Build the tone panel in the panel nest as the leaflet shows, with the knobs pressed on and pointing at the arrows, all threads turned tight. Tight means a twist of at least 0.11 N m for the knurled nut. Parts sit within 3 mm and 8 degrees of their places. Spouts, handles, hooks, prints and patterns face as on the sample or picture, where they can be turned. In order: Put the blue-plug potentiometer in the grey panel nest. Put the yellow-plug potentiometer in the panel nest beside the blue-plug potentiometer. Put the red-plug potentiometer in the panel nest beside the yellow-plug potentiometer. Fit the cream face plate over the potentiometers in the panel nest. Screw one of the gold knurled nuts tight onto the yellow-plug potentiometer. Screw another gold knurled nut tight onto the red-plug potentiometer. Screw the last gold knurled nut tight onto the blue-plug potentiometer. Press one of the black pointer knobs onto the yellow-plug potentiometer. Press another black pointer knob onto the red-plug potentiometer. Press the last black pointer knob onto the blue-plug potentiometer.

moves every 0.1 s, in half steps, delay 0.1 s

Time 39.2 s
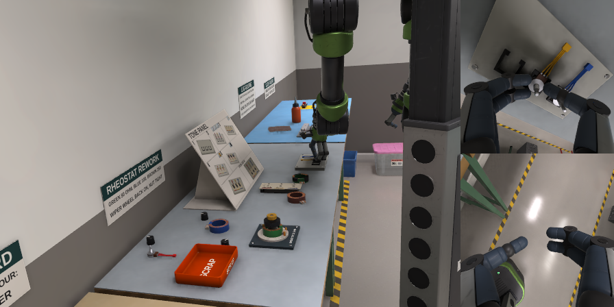C516 R678611707512587548596477517027t500477630i512521631m488521631e654581607 L581634683492600502476496597018t500518629i512483630m488483630e574569581

L495450493503498499500t500505500
L476442468510484498500t500503500
L451446437519470498500
L425458408526454497500m500499500
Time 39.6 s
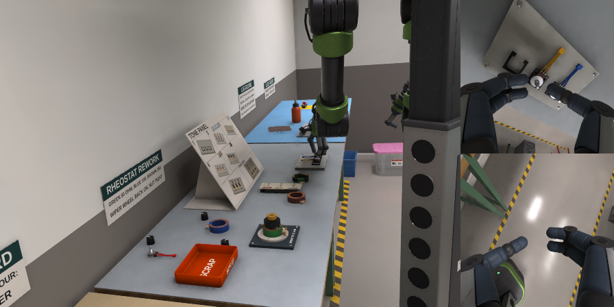C516 R678611707512587548596477517027t500477630i512521631m488521631e654581607 L578626680493600506469492595027t500523629i512479630m488479630e573572574

L412468391530446497500
L405478382531440496500
L403484382532440494500
L401486381530440490500
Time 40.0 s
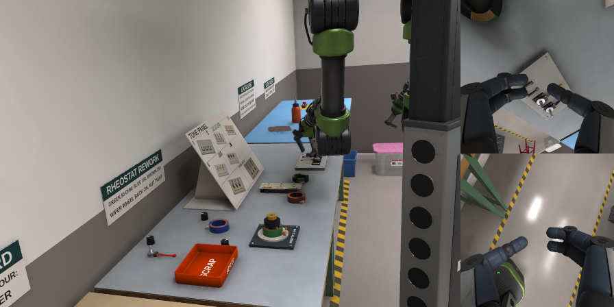C516 R678611707512587548596477517027t500477630i512521631m488521631e654581607 L563621661491597522440477577027t500523629i512479630m488479630e568580550

L400488382528440489500
L402488383525440490500
L403488382523438489500
L403488382521438490500
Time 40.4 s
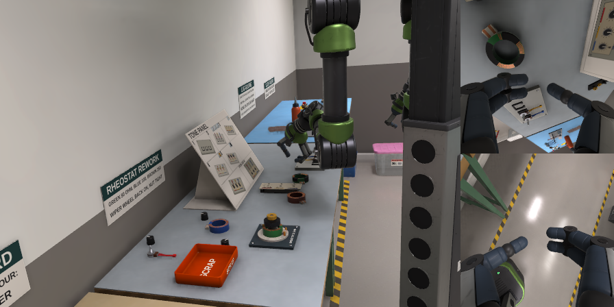C516 R678611707512587548596477517027t500477630i512521631m488521631e654581607 L548619644488594532419472551027t500523629i512479630m488479630e566581534

L403488382517438488500
L404488384514438489500
L404486384513438488500
L404486384508438488500
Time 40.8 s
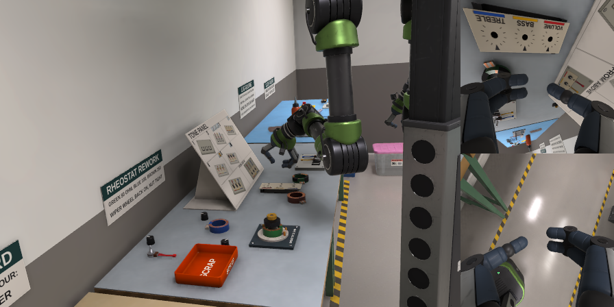C516 R678611707512587548596477517027t500477630i512521631m488521631e654581607 L530617622481591537404476511027t500523629i512479630m488479630e569579514

L404486384505436489500
L406488385503436490500
L405488387502434492500
L406490385502436492500
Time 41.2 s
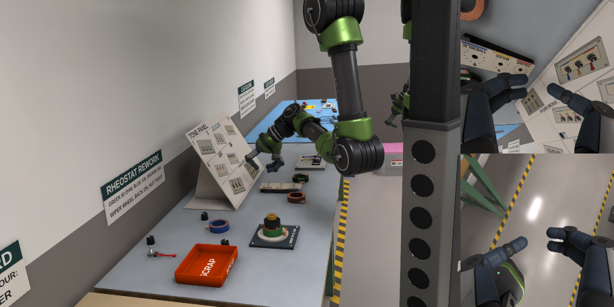C516 R678611707512587548596477517027t500477630i512521631m488521631e654581607 L514615602475591531405482474027t500523629i512479630m488479630e576577509

L406490385501436494500
L406492385501436494500
L404496384501436494500
L404500384502438492500
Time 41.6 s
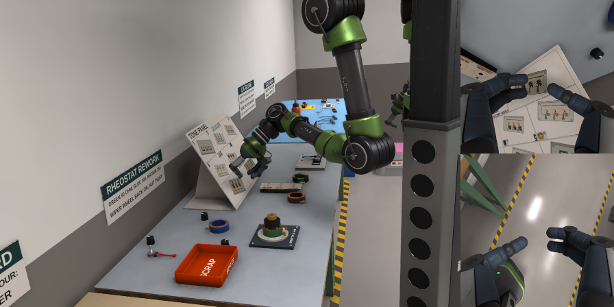C516 R678611707512587548596477517027t500477630i512521631m488521631e654581607 L498613582469592522421487441027t500523629i512479630m488479630e583577514

L405504382504440493500
L405508382505442491500
L404510384505444491500
L401514385505446489500
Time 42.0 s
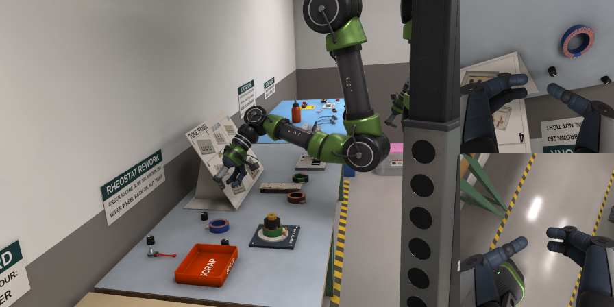C516 R678611707512587548596477517027t500477630i512521631m488521631e654581607 L482614562467593514445493417027t500523629i512479630m488479630e582579525

L399516384506446488500
L399518386505446485500
L395520389506446483500
L393522392505446480500
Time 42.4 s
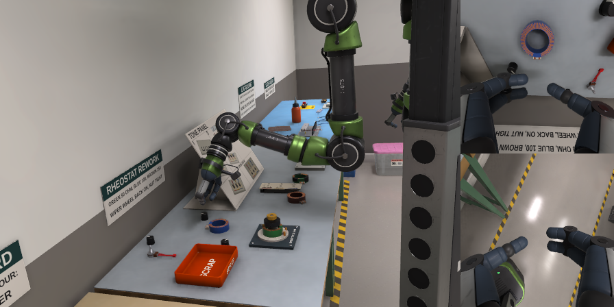C516 R678611707512587548596477517027t500477630i512521631m488521631e654581607 L465617543472596508473501404027t500523629i512479630m488479630e568581534

L390524393505446480500
L390526395505446478500
L392528398503448477500
L400528405502450479500
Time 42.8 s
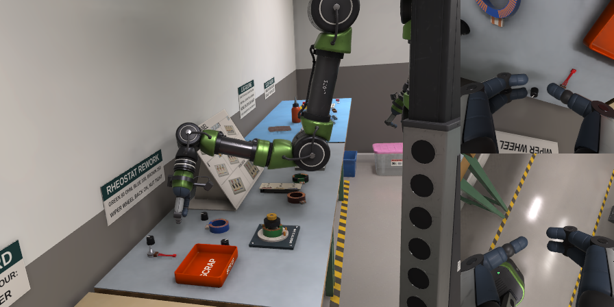C516 R678611707512587548596477517027t500477630i512521631m488521631e654581607 L449622527481598505501505400027t500523629i512479630m488479630e549579536

L413524416501456480500
L431520434499464484500
L450514452499474488500
L474508471
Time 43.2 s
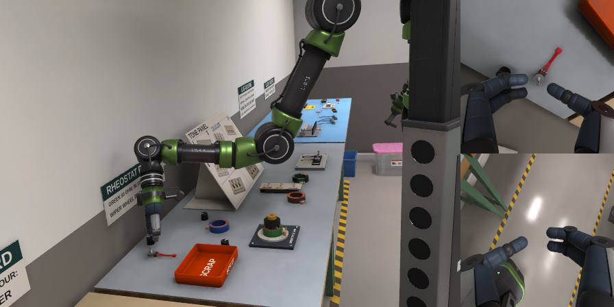C516 R677611707512587548596477517027t500477630i512521631m488521631e654581607 L435626513492600502527505404027t500523629i512479630m488479630e523571533

hold
hold
hold
hold
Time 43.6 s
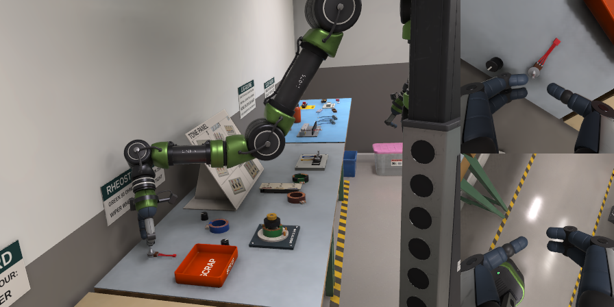C516 R678611707512587548596477517027t500477630i512521631m488521631e654581607 L433627511493600502531504405027t500523629i512479630m488479630e517567531

hold
L502500501
hold
L504498502
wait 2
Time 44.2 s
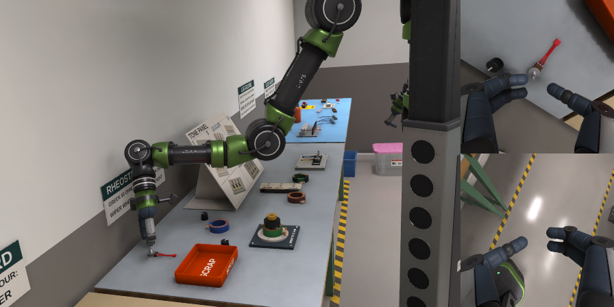C516 R678611707512587548596477517027t500477630i512521631m488521631e654581607 L433627511493600502531504405027t500523629i512479630m488479630e517567532

hold
L498508504500502500500
L496518507500506500500
L496530507
L497536505500506500500
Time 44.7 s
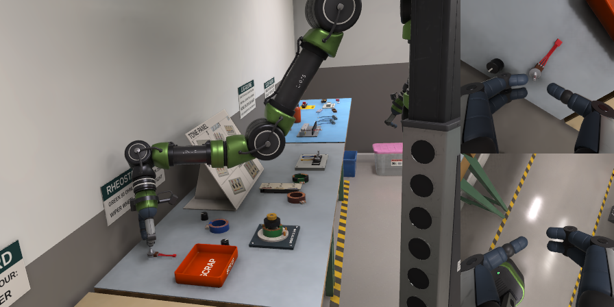C516 R678611707512587548596477517027t500477630i512521631m488521631e654581607 L432628511493600502530504405027t500523629i512479630m488479630e517567532

L500538504
L501536503
L502530501
L503522499
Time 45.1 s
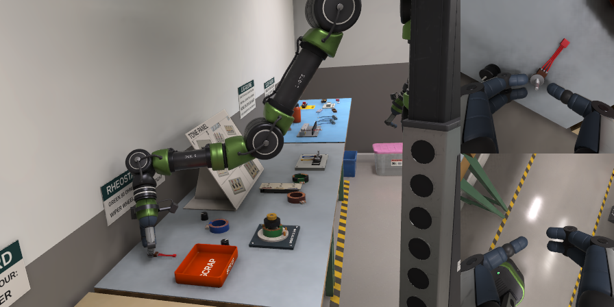C516 R678611707512587548596477517027t500477630i512521631m488521631e654581607 L432635512493600502527504404027t500523629i512479630m488479630e516567532

L501512498500500500500
hold
hold
hold
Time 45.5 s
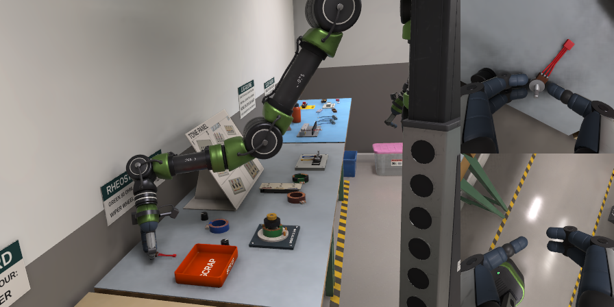C516 R678611707512587548596477517027t500477630i512521631m488521631e654581607 L432638512494600502527504404027t500523629i512479630m488479630e515566532

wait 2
Lt500495500i500505500m500505500
hold
Lt500495500i500505500
Lt500495500i500505500m500505500
Lt500495500i500505500m500505500
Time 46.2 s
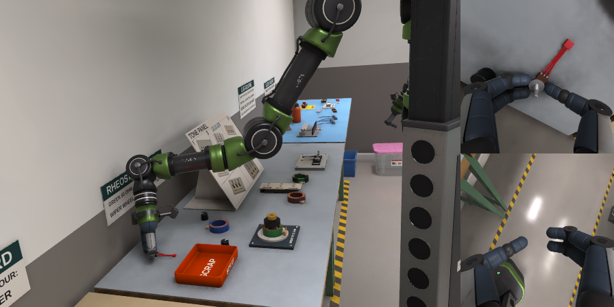C516 R678611707512587548596477517027t500477630i512521631m488521631e654581607 L432638512494600502527504404018t500518629i512483630m488483630e515566532

Lt500501500i500499500
Lt500499499i500501499m500499500
Lt500496497i500503498m500501499
Lt500493496i500505498m500503498
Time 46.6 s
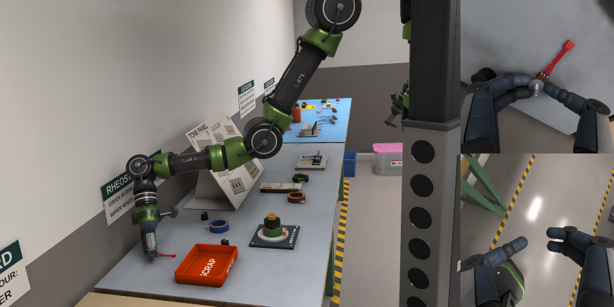C516 R678611707512587548596477517027t500477630i512521631m488521631e654581607 L432638512494600502527504404016t500518630i512484631m488486631e515566532

hold
Lt500495498i500506498m500504498
hold
hold
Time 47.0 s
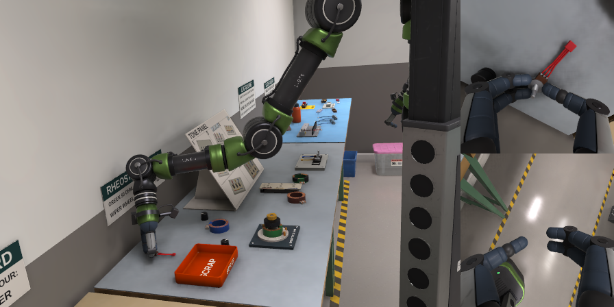C516 R678611707512587548596477517027t500477630i512521631m488521631e654581607 L432638512494600502527504404013t500515628i512484631m488485630e515566532

hold
hold
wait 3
L505490503500502500500
L512472508501504503500
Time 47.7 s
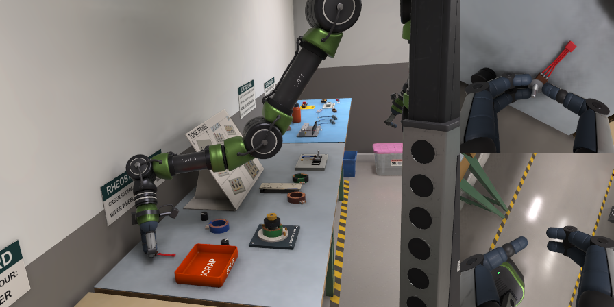C516 R678611707512587548596477517027t500477630i512521631m488521631e654581607 L432638512494600502527504404013t500515628i512484631m488486630e516566532

L529454526501512507500
L556446549500524513500
L583446571497536519500t500497499i500506496m500504498
L600450586495544522500t500496499i500507496m500505497
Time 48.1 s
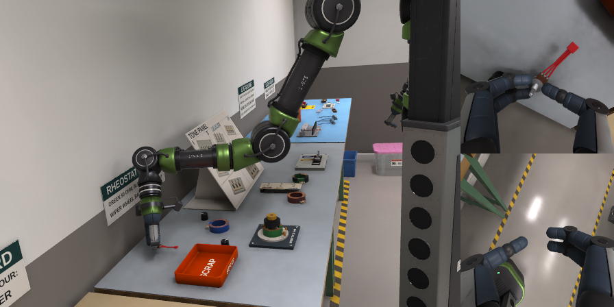C516 R677611707512587548596477517027t500477630i512521631m488521631e654581607 L435632516490600503521505402013t500515628i512484631m488486630e523571534

L609454595495548524500t500495498
L610458598495550522500i500508496
L610462598494550521500m500505497
L609466600495550520500
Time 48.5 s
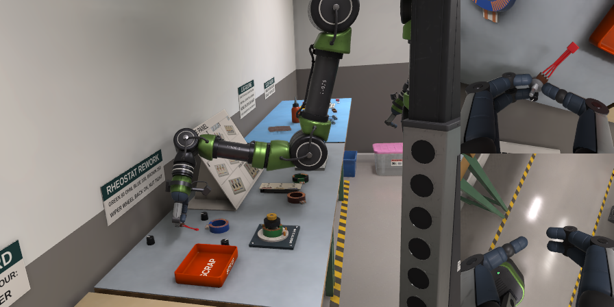C516 R678611707512587548596477517027t500477630i512521631m488521631e654581607 L454623534477597504490502400013t500515628i512484631m488486630e557581536

L608470602494550517500
L606472601493550514500
L605476602492552512500
L602480603493554510500
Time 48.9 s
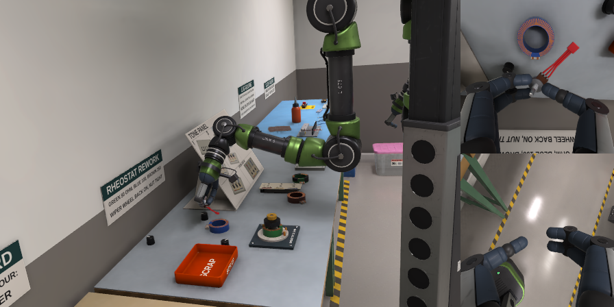C516 R678611707512587548596477517027t500477630i512521631m488521631e654581607 L470618550469595507465495406013t500515628i512484631m488486630e573581532

L602484605494556508500
L602490605495558509500
L601494607496560507500
L600500609499564506500
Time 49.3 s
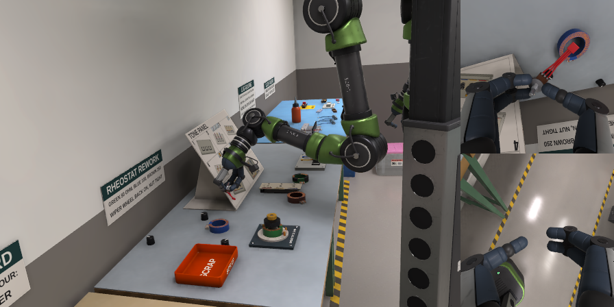C516 R678611707512587548596477517027t500477630i512521631m488521631e654581607 L489615570467593513435487425013t500515628i512484631m488486630e583578518

L599506610499566506500
L599512610499570506500
L599514610499570506500
L597516610499572506500
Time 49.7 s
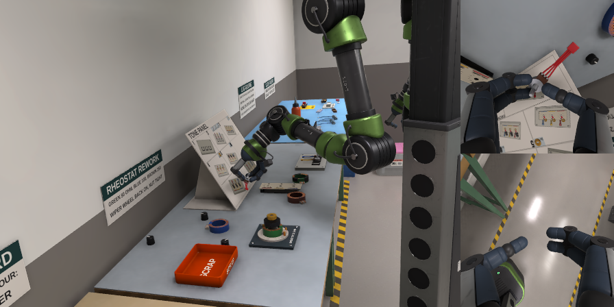C516 R678611707512587548596477517027t500477630i512521631m488521631e654581607 L506616590470592524412483455013t500515628i512484631m488486630e579576509

L596516611498572508500
L596516611495572509500
L598514612493572510500t500496499i500508495m500506497
L601512611490572511500
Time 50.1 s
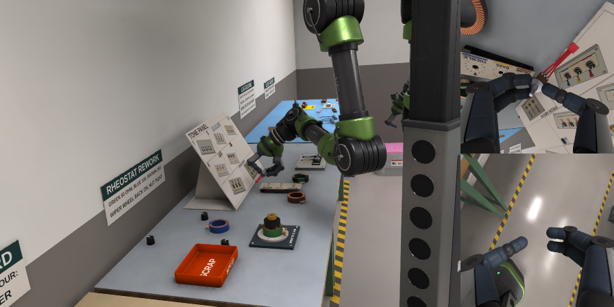C516 R678611707512587548596477517027t500477630i512521631m488521631e654581607 L522618609477592533403477495013t500515628i512484631m488486630e571577509

L600510613488570510500
L601508611486570511500
L600508613484570510500
L602510612479570510500
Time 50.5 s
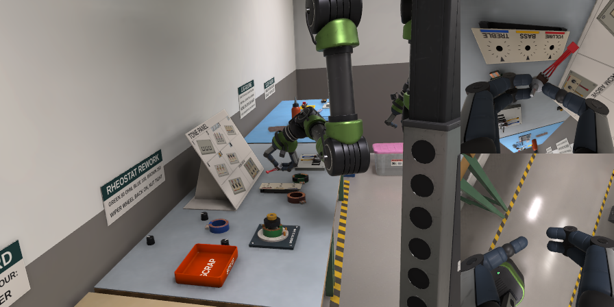C516 R678611707512587548596477517027t500477630i512521631m488521631e654581607 L539620628484593533411472536013t500515629i512484631m488487630e566580519

L601510614478568509500
L601510614476568508500
L600512613477570506500
L598514612476570503500
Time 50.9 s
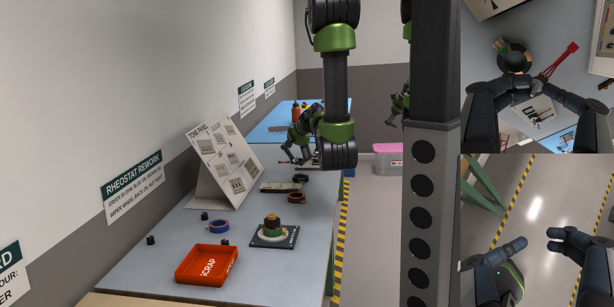C516 R678611707512587548596477517027t500477630i512521631m488521631e654581607 L556622647491596525434475571013t500515629i512484631m488487630e566581538

L593516608477566502500
L585518601477560502500
L572518583480552499500
L555514564485540499500
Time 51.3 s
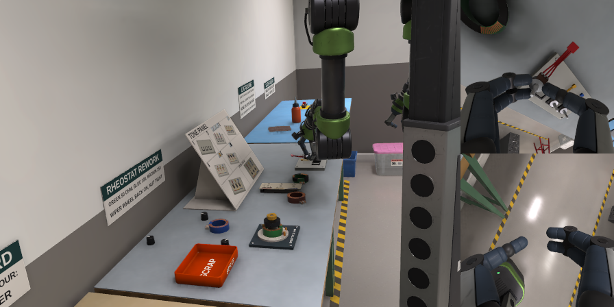C516 R678611707512587548596477517027t500477630i512521631m488521631e654581607 L570625663496599514463485592013t500515629i512484631m488487630e568579554

L536510540492526498500
L519504521496514498500
Lt500496499i500507495m500505497
Lt500497499m500504497
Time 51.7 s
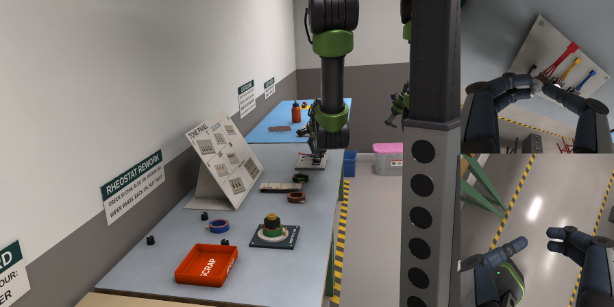C516 R678611707512587548596477517027t500477630i512521631m488521631e654581607 L578627672498600508481492598013t500515629i512484631m488487630e570576565

Li500506496
hold
hold
L499498497
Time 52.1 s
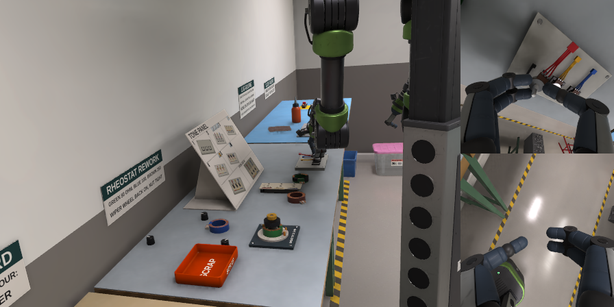C516 R678611707512587548596477517027t500477630i512521631m488521631e654581607 L578627673499600508481492598013t500516630i512485631m488487630e570576565

L497498496
hold
hold
hold
L499500497491496495500
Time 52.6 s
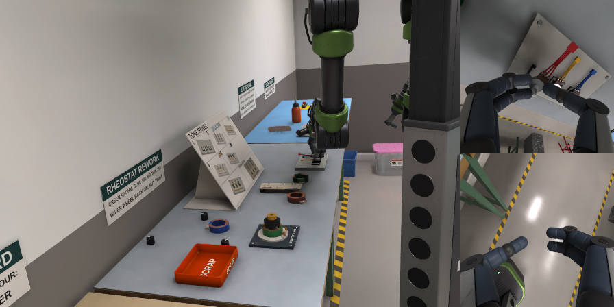C516 R678611707512587548596477517027t500477630i512521631m488521631e654581607 L578627672499600508481492598013t500516630i512485631m488487630e570576565

L501504498480492490500
L501510498471488486500
L501516498469488486500
L499522497476490490500
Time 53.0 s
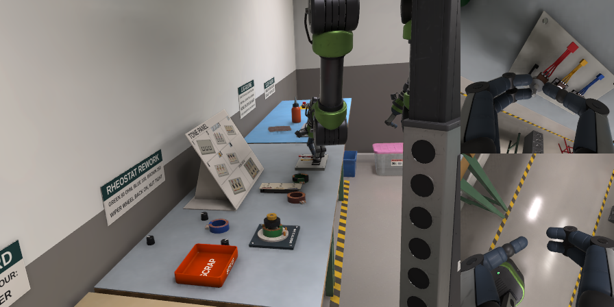C516 R678611707512587548596477517027t500477630i512521631m488521631e654581607 L578629672505600494476507597013t500516630i512485631m488487630e570573572

L499526497486494493500
L500526496
L499522497
L499514497500500500500
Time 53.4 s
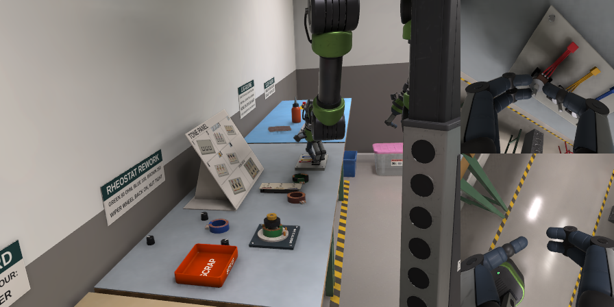C516 R678611707512587548596477517027t500477630i512521631m488521631e654581607 L578633672509599488474514595013t500516630i512485631m488487630e570571576

hold
Lt500496499i500507496
Lt500496499m500505497
Lt500495499i500508495m500506497
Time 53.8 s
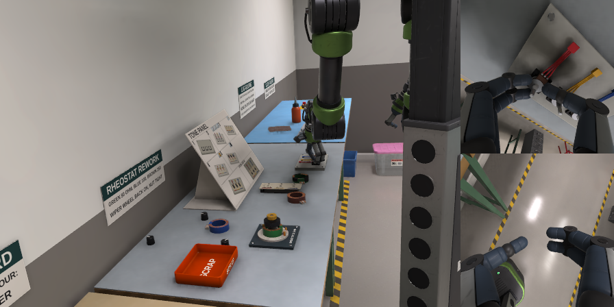C516 R678611707512587548596477517027t500477630i512521631m488521631e654581607 L578634672509599488474514595013t500515628i512484631m488486630e570571576

L500502496t500496499i500506496m500504497
L500500496t500499500i500502499m500502499
L500498496t500501500i500499500m500499500
Lt500503500i500498500m500498500
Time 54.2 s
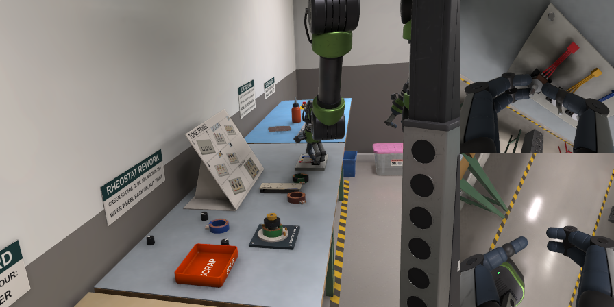C516 R678611707512587548596477517027t500477630i512521631m488521631e654581607 L578634672509599488474514595013t500515628i512484631m488486630e570571576

Lt500504500i500497500m500496500
L499494497t500505501i500495500m500495500
L499492497t500506501m500495500
Lt500506502
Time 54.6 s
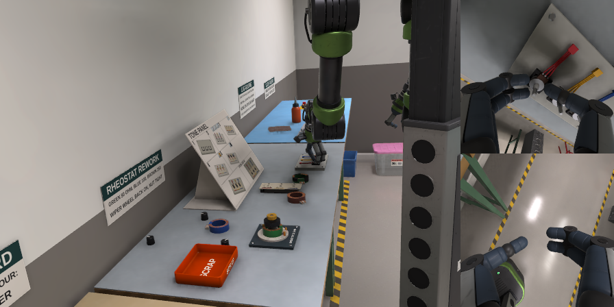C516 R678611707512587548596477517027t500477630i512521631m488521631e654581607 L578634672509599488474514595021t500519628i512480631m488482630e570571576

Lt500503501i500499500m500498500
hold
hold
L499476497
L498456495502498501500
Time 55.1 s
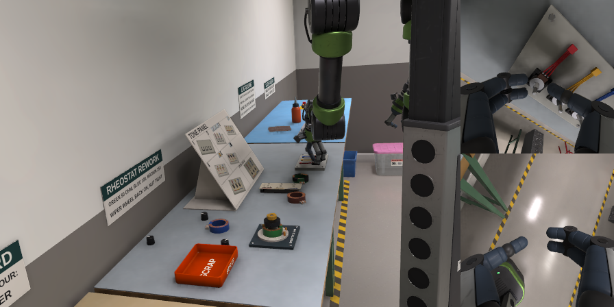C516 R678611707512587548596477517027t500477630i512521631m488521631e654581607 L578633672509599488474514595027t500523630i512478631m488479630e570571576

L491440482517490502500
L483442467534482504500
L472454448549472505500
L464464437558466505500
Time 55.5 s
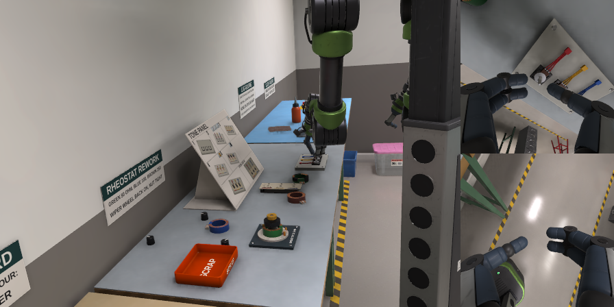C516 R678611707512587548596477517027t500477630i512521631m488521631e654581607 L576623669507600504465499594027t500523630i512478631m488479630e569576564

L458472427562460502500
L452476422560454497500
L440474414551446492500m500499500
L431474407539438486500
